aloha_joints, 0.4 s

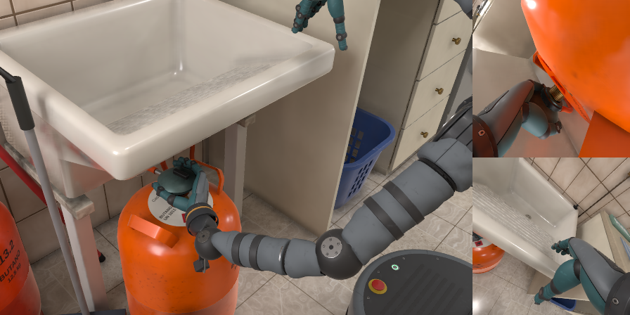R joints 121 1 -78 79 -98 100 -103, 431 87 839, 0 0 -100, 100 0 0, 96, tips 15 -12 123, 21 106 124, 4 106 125, -13 107 122, -28 104 102. L joints 19 49 -23 55 -11 45 -35, 573 395 538, 98 19 6, -19 98 6, 54, tips 14 -15 123, 21 -76 124, 3 -91 125, -12 -79 122, -28 -81 109. Torso joints 372. Camera -85 886 1234, 53 -58 -61, -72 -70 4
[0.330, 0.857, -0.396, 0.952, -0.184, 0.778, -0.614, 0.56, 0.014, -0.015, 0.123, 0.021, -0.076, 0.124, 0.003, -0.091, 0.125, -0.012, -0.079, 0.122, -0.028, -0.081, 0.109, 2.112, 0.016, -1.366, 1.381, -1.714, 1.749, -1.799, 1.00, 0.015, -0.012, 0.123, 0.021, 0.106, 0.124, 0.004, 0.106, 0.125, -0.013, 0.107, 0.122, -0.028, 0.104, 0.102, 0.372]

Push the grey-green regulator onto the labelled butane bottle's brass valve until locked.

[0.326, 0.874, -0.399, 0.991, -0.189, 0.752, -0.603, 0.40, 0.016, -0.049, 0.116, 0.020, -0.064, 0.123, 0.004, -0.066, 0.121, -0.013, -0.079, 0.122, -0.028, -0.081, 0.109, 2.112, 0.014, -1.366, 1.377, -1.714, 1.749, -1.801, 1.00, 0.015, -0.012, 0.123, 0.021, 0.106, 0.124, 0.004, 0.106, 0.125, -0.013, 0.107, 0.122, -0.028, 0.104, 0.102, 0.371]
